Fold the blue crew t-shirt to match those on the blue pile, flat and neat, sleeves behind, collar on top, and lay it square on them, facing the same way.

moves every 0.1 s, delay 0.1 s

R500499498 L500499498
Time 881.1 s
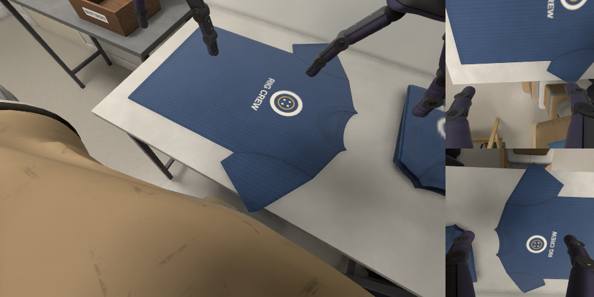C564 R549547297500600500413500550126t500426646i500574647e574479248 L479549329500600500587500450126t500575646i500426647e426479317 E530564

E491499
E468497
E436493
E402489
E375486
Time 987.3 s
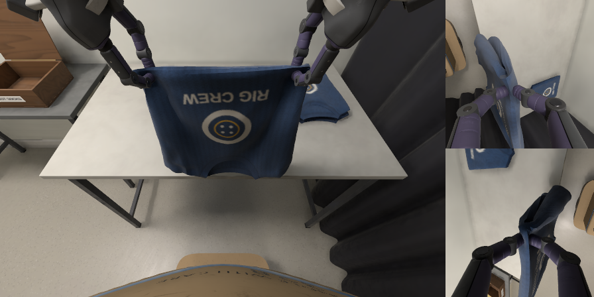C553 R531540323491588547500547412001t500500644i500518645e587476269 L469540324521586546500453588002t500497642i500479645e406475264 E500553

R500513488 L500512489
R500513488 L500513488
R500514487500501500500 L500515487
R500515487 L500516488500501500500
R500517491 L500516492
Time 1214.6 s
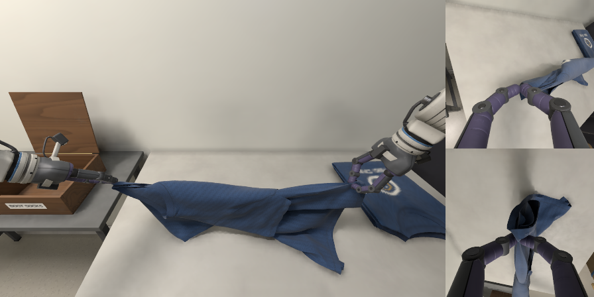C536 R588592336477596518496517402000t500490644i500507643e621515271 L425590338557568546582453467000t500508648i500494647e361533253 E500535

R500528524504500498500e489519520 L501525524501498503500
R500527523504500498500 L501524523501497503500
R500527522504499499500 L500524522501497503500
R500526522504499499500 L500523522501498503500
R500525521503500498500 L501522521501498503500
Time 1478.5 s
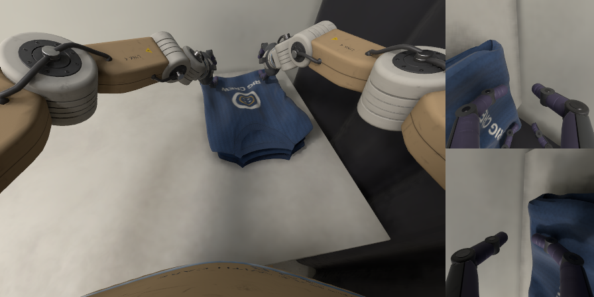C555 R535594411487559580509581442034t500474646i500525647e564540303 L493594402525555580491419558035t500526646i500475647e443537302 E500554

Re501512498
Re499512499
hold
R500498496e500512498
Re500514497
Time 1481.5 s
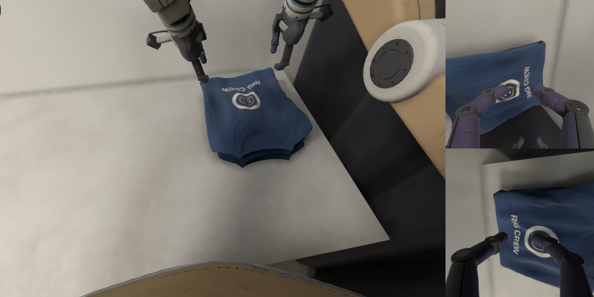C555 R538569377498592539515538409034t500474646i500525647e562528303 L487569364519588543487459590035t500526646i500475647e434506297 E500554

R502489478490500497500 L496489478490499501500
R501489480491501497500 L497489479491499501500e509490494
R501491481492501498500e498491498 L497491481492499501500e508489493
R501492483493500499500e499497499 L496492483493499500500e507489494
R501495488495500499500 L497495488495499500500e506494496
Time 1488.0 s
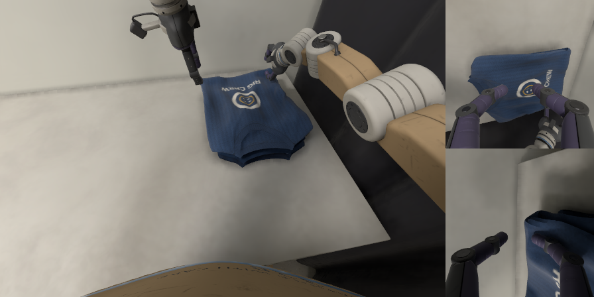C555 R542596412487564576510577436034t500474646i500525647e562546302 L485562351518596523485479597035t500526646i500475647e437496292 E500554

R500505495
R500504495
hold
hold
hold
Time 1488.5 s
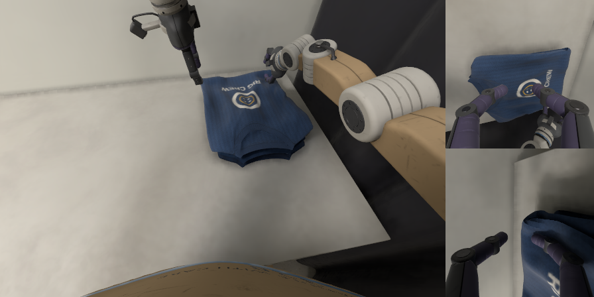C555 R542599412488564576510577436034t500474646i500525647e561547302 L485562351518596523485479597035t500526646i500475647e437496292 E500554

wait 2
R500499495
R500500495i500501500
R500500495
R500500495
hold
R500499496
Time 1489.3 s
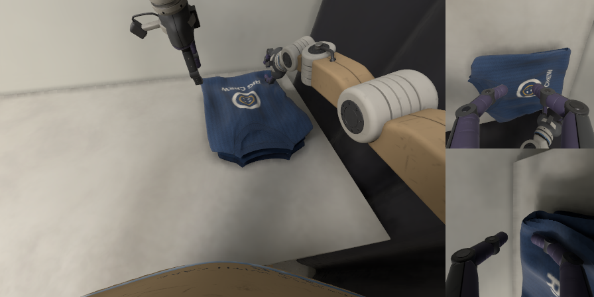C555 R542600412488564576510577436033t500474646i500524646e560548302 L485562351518596523485479597035t500526646i500475647e437496292 E500554

R500496496i500502500
R500493495e502505498
R501487495e506506498
R501486494i500502500e509505498
R501487494i500500501e508502500
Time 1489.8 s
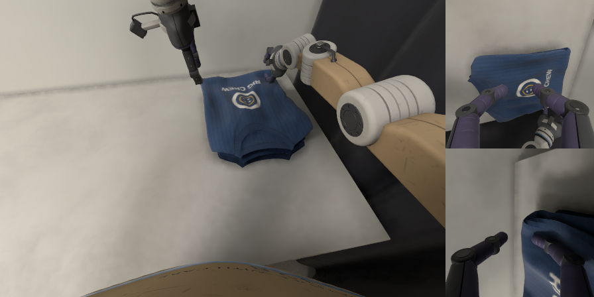C555 R542598412488564576510577436034t500474646i500525646e561550301 L485562351518596523485479597035t500526646i500475647e437496292 E500554

R500484494i500499500e507498501
R501484492i500499500
R502485490
R504488485
R505490480
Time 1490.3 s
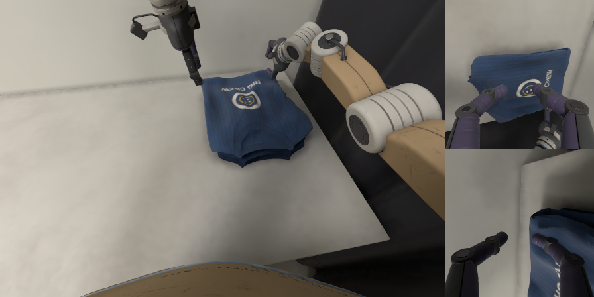C555 R542592411488564576510577436034t500474646i500525647e567554301 L485562351518596523485479597035t500526646i500475647e437497292 E500554

R505491478
R505491479500500500500
R505491481
R504492483
R503493485
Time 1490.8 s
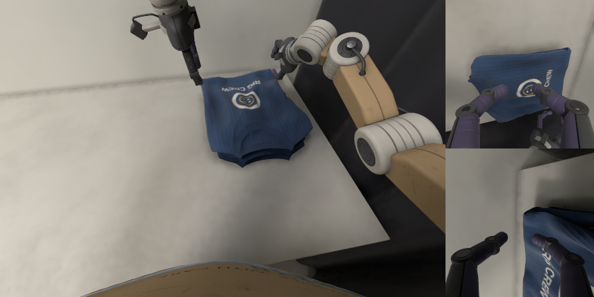C555 R545587401488564576510577437034t500474646i500525647e576565296 L485562351518596523485479597035t500526646i500475647e437497292 E500554

R503494487
R502496492
hold
hold
R499498498
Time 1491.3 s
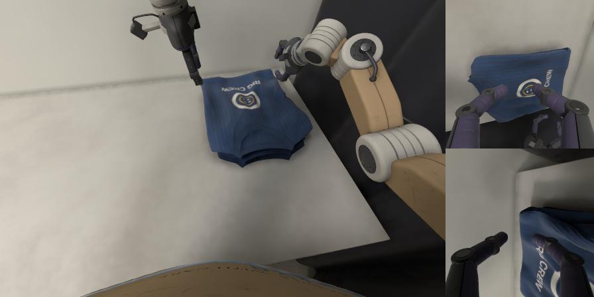C555 R546585396488564576510577437034t500474646i500525647e577569295 L485562351518596523485479597035t500526646i500475647e437497292 E500554

hold
R499500498
R498504498
R497507498
R496508498
R496509498
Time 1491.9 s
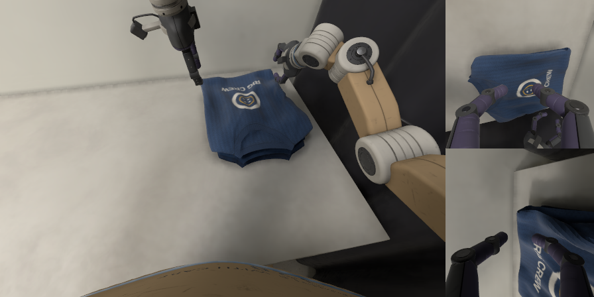C555 R545588396488564576510577436034t500474646i500525647e577569294 L485562351518596523485479597035t500526646i500475647e437497292 E500554

R497509498
R498508498
R499508498
R499508499
R499508499
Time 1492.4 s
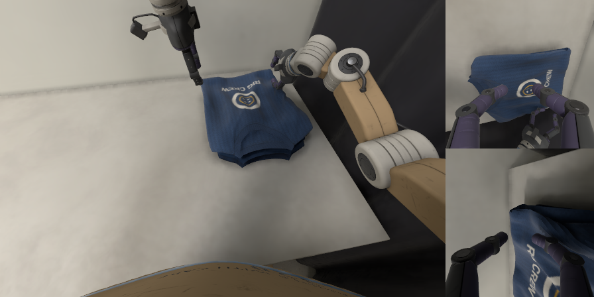C555 R544593395488564576510577436034t500474646i500525647e578571293 L485562351518596523485479597035t500526646i500475647e437497292 E500554

R500507499
R500507498
R500507498
R499507498
R499506498
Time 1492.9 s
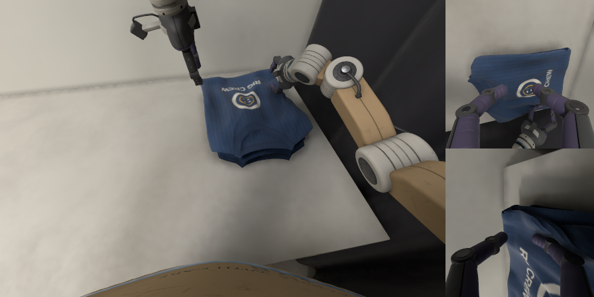C555 R544598396488564576510577437034t500474646i500525647e579573292 L485562351518596523485479597035t500526646i500475647e437497292 E500554

R500505498
R500503499
hold
hold
hold
R500495499
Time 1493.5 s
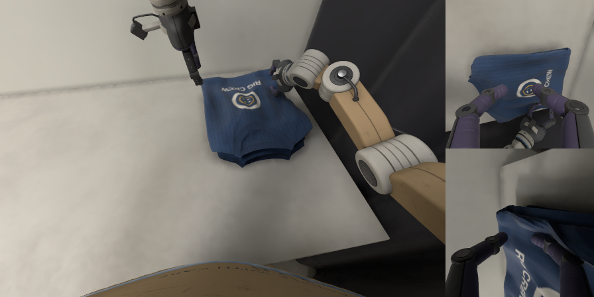C555 R544600396488564576510576436033t500474646i500524646e579573292 L485562351518596523485479597035t500526646i500475647e437497293 E500554

R500491499
R499489499i500502501
R499487498
R499486498i500501500
R500485498i500499500
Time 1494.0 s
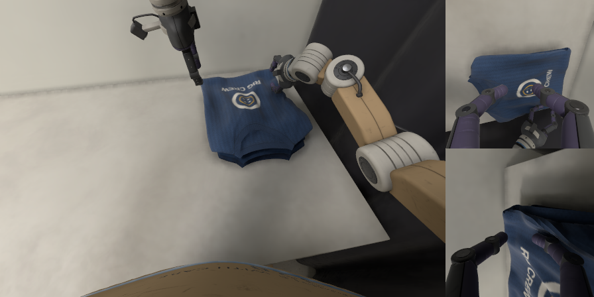C555 R544596395488564576510577437035t500474646i500526647e579572292 L485562351518596523485479597035t500526646i500475647e437497292 E500554

R500484499
R499483500
R499486506
R500488512
R501490515
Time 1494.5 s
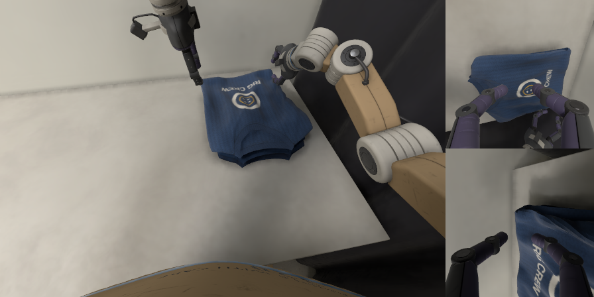C555 R544589397488564576510577437034t500474646i500525647e578569295 L485562351518596523485479597035t500526646i500475647e437497292 E500554

R501489516
R501490514
R500491512
R501491511
R501492509
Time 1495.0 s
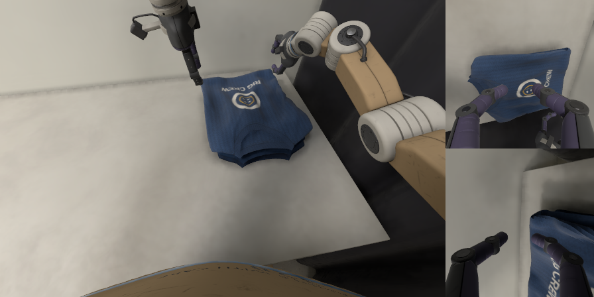C555 R545585405488564576510577436034t500474646i500525647e574558299 L485562351518596523485479597035t500526646i500475647e437497292 E500554

R500495504
hold
hold
B499500500
B491499500
B476497500
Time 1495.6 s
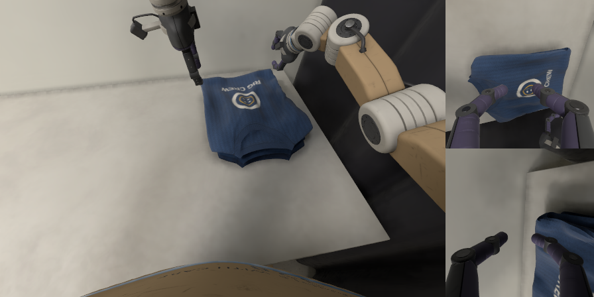C555 R545584409488564576510577436034t500474646i500525647e572553301 L485562351518596523485479597035t500526646i500475647e437497292 E500554

B462495500
B453493500
R500498495 B451493500
B457494499
B469496499
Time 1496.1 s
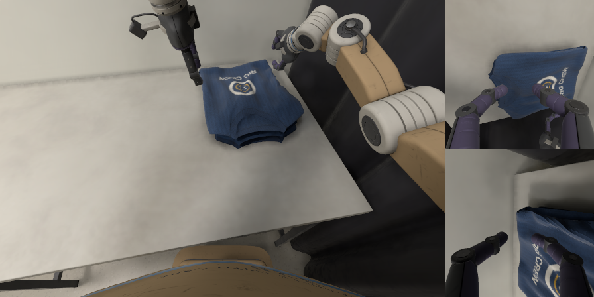C555 R546583408488564576510577437034t500474646i500525647e573554298 L485562350518596524485479597035t500526646i500475647e437496290 E500554

B485498500
hold
L499500502
hold
hold
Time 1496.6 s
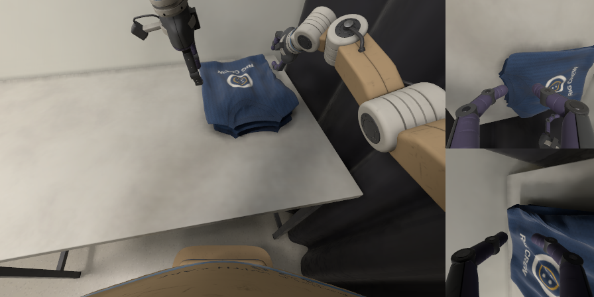C555 R545584409488564575510576436034t500474646i500525647e572553301 L485563352518596523485480597035t500526646i500475647e437497293 E500554

hold
hold
hold
hold
hold
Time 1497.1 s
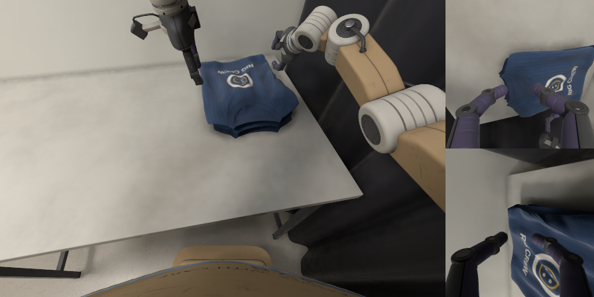C555 R545584409488564576510577437034t500474646i500525647e572554301 L485562351518596523485479597035t500526646i500475647e437497292 E500554

hold
R500503498
R501507499
R501511499
R501511499
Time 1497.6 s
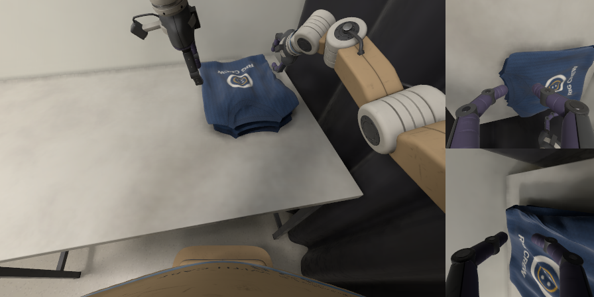C555 R546586409488564576510577436034t500474646i500525647e572554301 L485562351518596523485479597035t500526646i500475647e437497292 E500554

R501512498
R501510498
R501509498
R501508498
R501508497
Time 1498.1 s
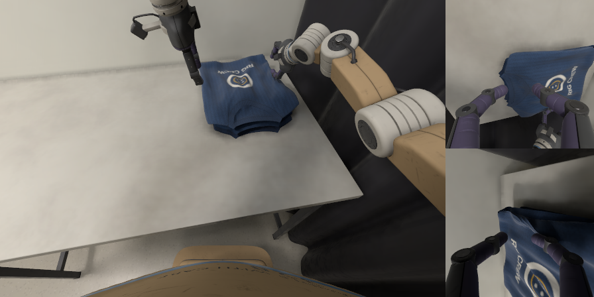C555 R546593409488564576510577436034t500474646i500525647e572555300 L485562351518596523485479597035t500526646i500475647e437497292 E500554

R501508497
R501508498
R501507497
R501504497
R502503497
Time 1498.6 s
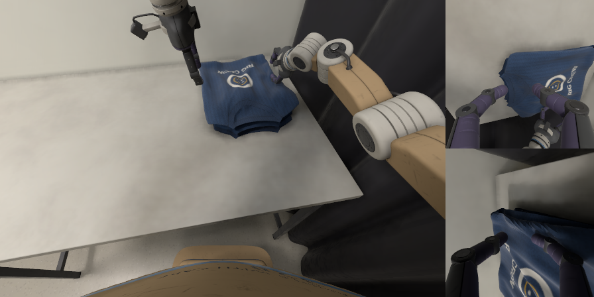C555 R547597410488564576510577437034t500474646i500525647e571557300 L485562351518596523485479597035t500526646i500475647e437497292 E500554

R502502498
R502501497
R502500497
R502501497
hold
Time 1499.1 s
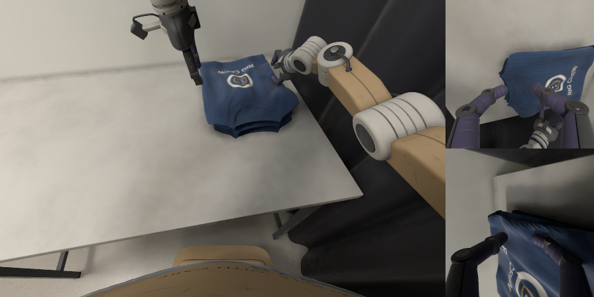C555 R548599410488564576510577436033t500474646i500524647e571557300 L485562351518596523485479597035t500526646i500475647e437497292 E500554

Ri500501499
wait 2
Ri500502500
hold
R500499496i500502501
Ri500502501
R501498496
Ri500503501
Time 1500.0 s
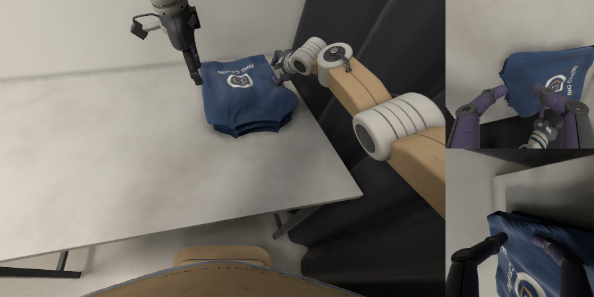C555 R548600410488564576510577436033t500474646i500524646e571557300 L485562351518596523485479597035t500526646i500475647e437497292 E500554

hold
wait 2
R500495497i500502500
R500491497
R500488497
R499486497
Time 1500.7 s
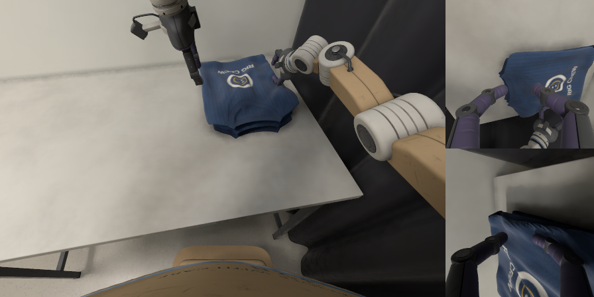C555 R549598410488564576510577436035t500474646i500526647e572557300 L485562351518596523485479597035t500526646i500475647e437497292 E500554

R499485497i500499500
R499484497
R500484496
R500484494i500499500
R502485489
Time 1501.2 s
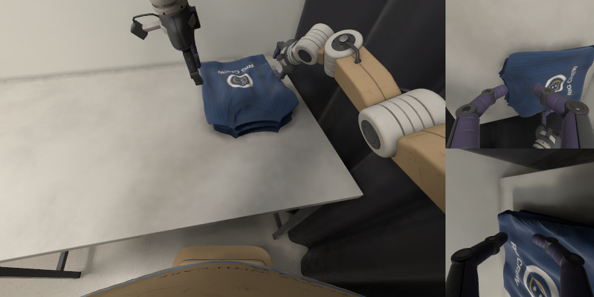C555 R549593410488564576510577437035t500474646i500526647e573555300 L485562351518596523485479597035t500526646i500475647e437497292 E500554

R503487484
R504488482
R504489483e507511495
R503490484e504510496
R503492487
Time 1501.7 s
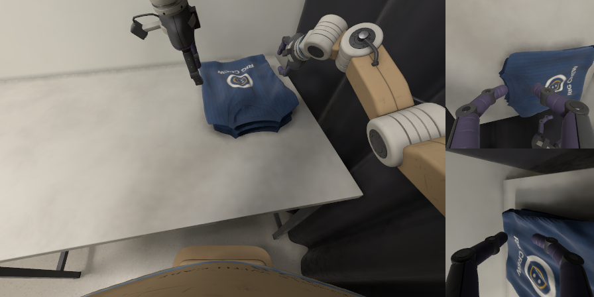C555 R550585403488564576510577437034t500474646i500525647e579561298 L485562351518596523485479597035t500526646i500475647e437497292 E500554

R502495492
R499497496
hold
hold
hold
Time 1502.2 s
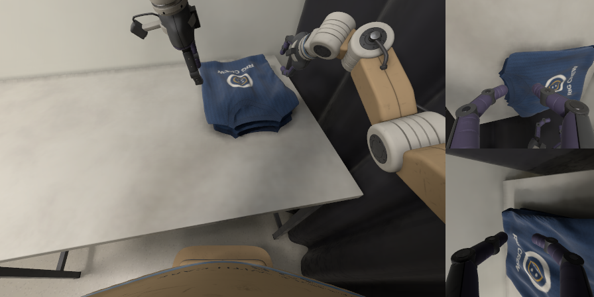C555 R551583400488564576510577437034t500474646i500525647e580563297 L485562351518596523485479597035t500526646i500475647e437497292 E500554

hold
R499498499
R499498500
hold
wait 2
R499502494
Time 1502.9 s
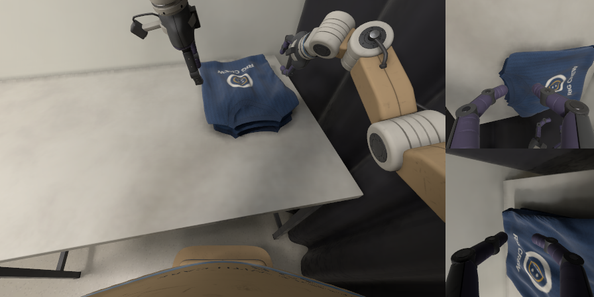C555 R551583400488564576510577437034t500474646i500525647e580563297 L485562351518596523485479597035t500526646i500475647e437497292 E500554

R499505491
R500507489
R500507488
R499508487
R499509487
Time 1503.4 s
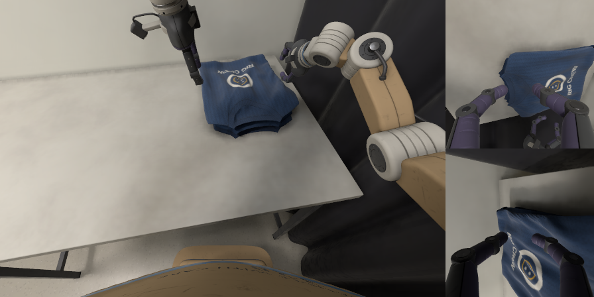C555 R551587396488564576510577437034t500474646i500525647e582567295 L485562351518596523485479597035t500526646i500475647e437497292 E500554

R499510489
R499509493
R499508496
R499508498
R499508499
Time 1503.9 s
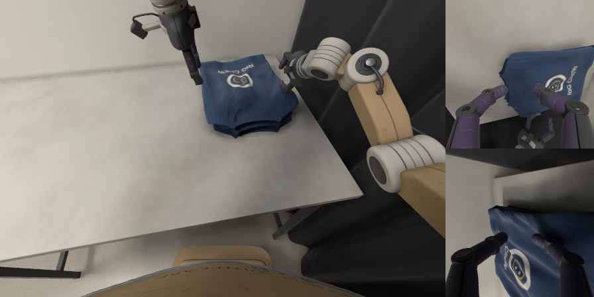C555 R551593392488564576510577436034t500474646i500525647e583572291 L485562351518596523485479597035t500526646i500475647e437497292 E500554

R500507499
R500507498
R499507498
R499506498
R499506499
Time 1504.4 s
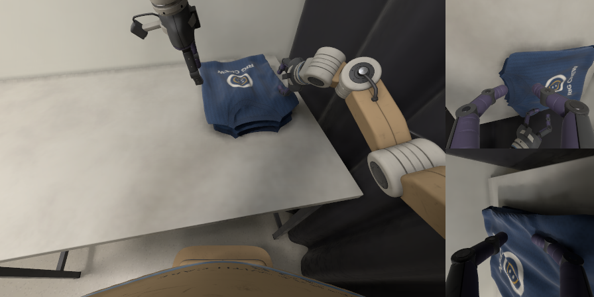C555 R551597392488564576510577437034t500474646i500525647e584574290 L485562351518596523485479597035t500526646i500475647e437497292 E500554

R499505499
R500504499
R500501498
hold
hold
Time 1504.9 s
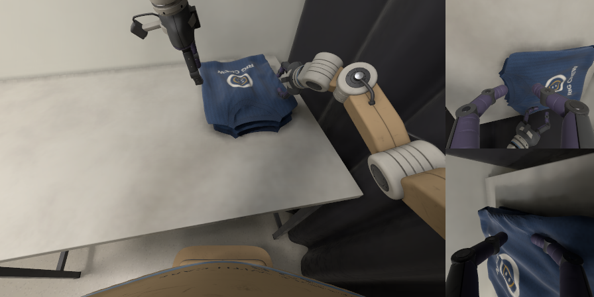C555 R551600392488564576510577436033t500474646i500524647e585575290 L485562351518596523485479597035t500526646i500475647e437497292 E500554

R499499499i500502500
hold
R499498499
R499494499i500503500
R499491499
R499488498
R500486498e495497503
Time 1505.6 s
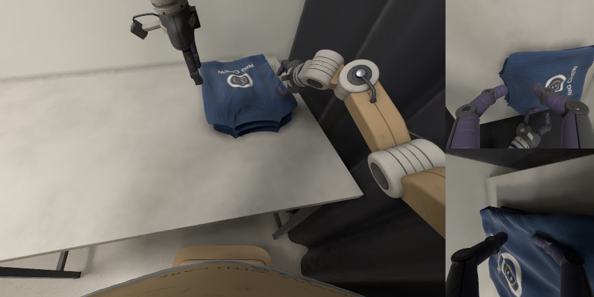C555 R551598392488564576510577436035t500474646i500526646e585574290 L485562351518596523485479597035t500526646i500475647e437497292 E500554

R500485498i500499500
R499484499
R499484499
R499483500
R498483504
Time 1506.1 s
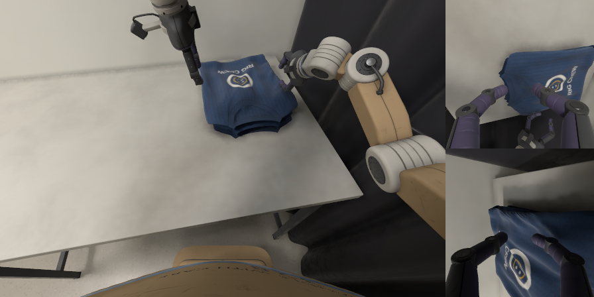C555 R551592392488564576510577437034t500474646i500525646e583573291 L485562351518596523485479597035t500526646i500475647e437497292 E500554

R497484508
R497485509
R498486508
R499487507
R499490505
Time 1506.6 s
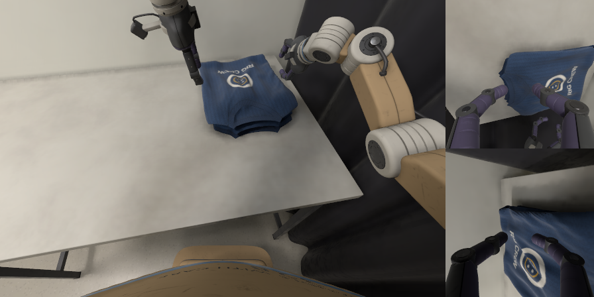C555 R550584397488564576510577436034t500474646i500525646e581566295 L485562351518596523485479597035t500526646i500475647e437497292 E500554

R499493502
hold
hold
R499498498
R498498498
R492499498
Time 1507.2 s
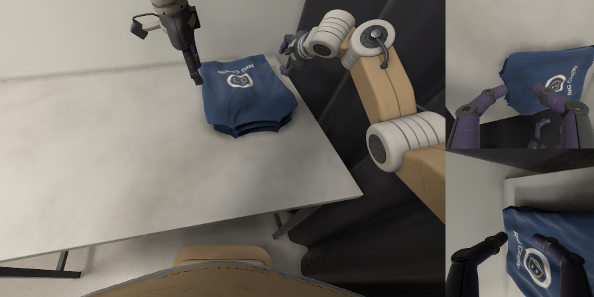C555 R550582398488564576510577436034t500474646i500525646e580563297 L485562351518596523485479597035t500526646i500475647e437497292 E500554

R486500498
R482501497
R479501497
R477501496
R476501496
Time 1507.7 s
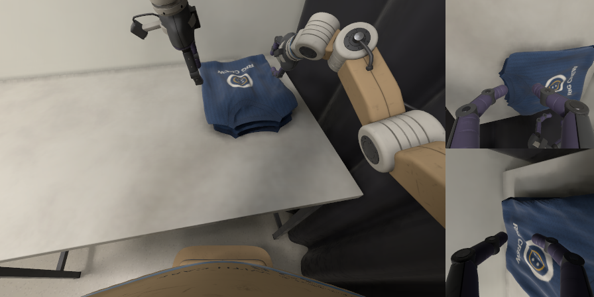C555 R543583398488564576510577436034t500474646i500525646e576563297 L485562351518596523485479597035t500526646i500475647e437497292 E500554

R474502496
R474502497
R472502497
R473503496e482498500
R477506496
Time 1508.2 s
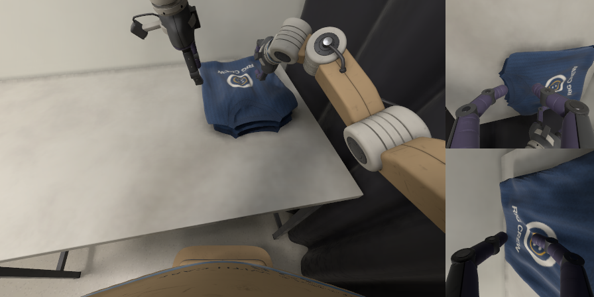C555 R528585397488564576510577436034t500474646i500525646e570562298 L485562351518596523485479597035t500526646i500475647e437497292 E500554

R481511496
R487513496
R490512496
R494511497
R498509498
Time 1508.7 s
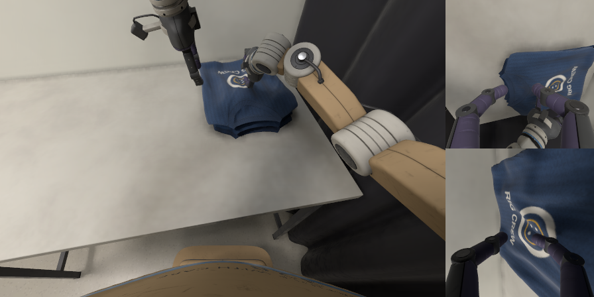C555 R520592396488564576510577436034t500474646i500525646e564564297 L485563351518596523485479597035t500526646i500475647e437497292 E500554

R500508499
R501507499
R500506498
R501506498
R500506498
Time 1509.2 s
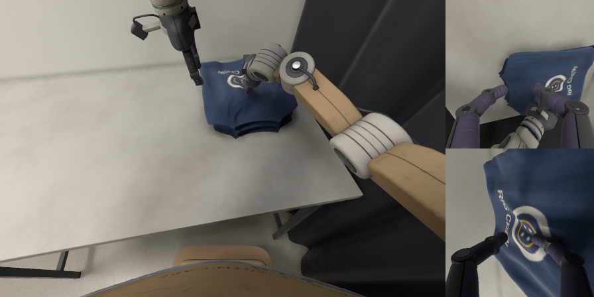C555 R519597396488564576510577437034t500474646i500525646e564565296 L485563351518596523485479597035t500526646i500475647e437497292 E500554

R500506498
R500505498
R500503498
R500501498
hold
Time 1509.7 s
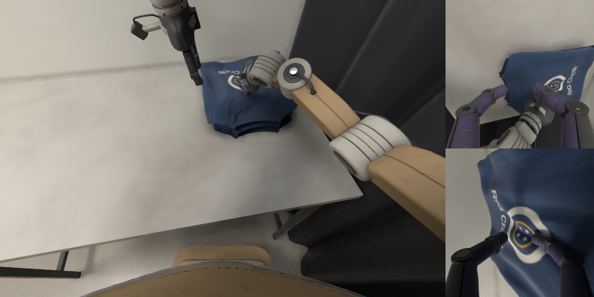C555 R520600396488564576510577436034t500474646i500525646e564567296 L485563351518596523485479597035t500526646i500475647e437497292 E500554

hold
hold
hold
Ri500501501
R501498499
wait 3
R500495498
R500491498
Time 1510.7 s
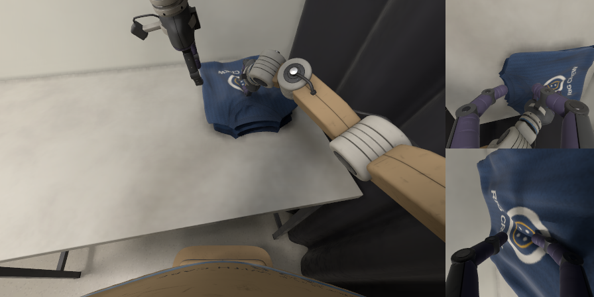C555 R520600396488564576510577436034t500474646i500525647e565567296 L485563351518596523485479597035t500526646i500475647e437497292 E500554

R500489499
R500487499
R500486498
R500485498
R500484498
